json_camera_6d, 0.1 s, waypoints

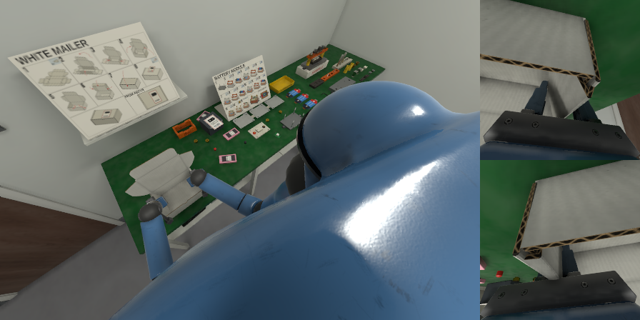R -250 102 906, -32 11 94, -77 55 -33, 13. L -420 220 823, -34 7 94, -77 56 -32, 47. Base. Camera 852, 0 -51 -86
{"right": {"position": [-0.250, 0.102, 0.906], "rotation": [0.556, 0.825, 0.097, -0.765, 0.554, -0.327], "gripper": 0.013}, "left": {"position": [-0.420, 0.220, 0.823], "rotation": [0.546, 0.828, 0.131, -0.766, 0.556, -0.322], "gripper": 0.047}, "base": [0.000, 0.000, 0.000]}

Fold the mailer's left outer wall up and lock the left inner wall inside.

{"right": {"position": [-0.250, 0.106, 0.917], "rotation": [0.551, 0.826, 0.121, -0.762, 0.557, -0.332], "gripper": 0.024}, "left": {"position": [-0.423, 0.221, 0.826], "rotation": [0.547, 0.828, 0.126, -0.764, 0.555, -0.329], "gripper": 0.012}, "base": [0.000, 0.000, 0.000]}
